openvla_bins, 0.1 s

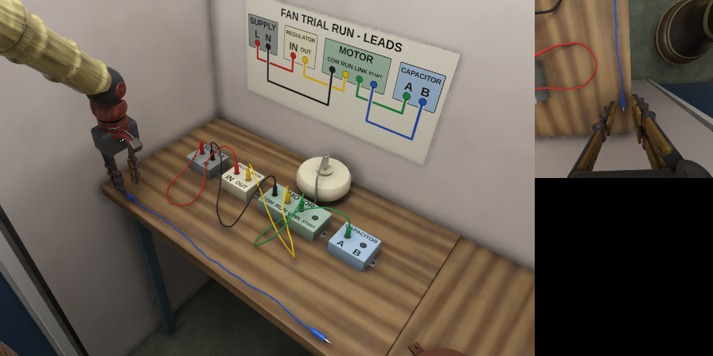R -358 9 1055, -6 72 69, -64 50 -58, 30. Base. Camera 1597, 1 -75 -66

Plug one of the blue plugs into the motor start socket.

128 130 130 128 128 128 59 128 128 128
